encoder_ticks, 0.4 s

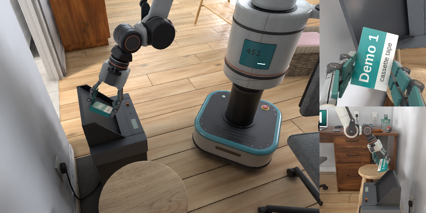R joints 35 63 156 0 62 -54, 638 -432 638, 38 -27 -88, -25 89 -38, 69. Torso joints 20. Camera 1101 19 1181, -67 -33 -67, -43 90 -1
2450,2768,3828,2046,2753,1432,69,20

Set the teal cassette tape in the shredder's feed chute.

2519,2812,3841,2054,2719,1798,66,20
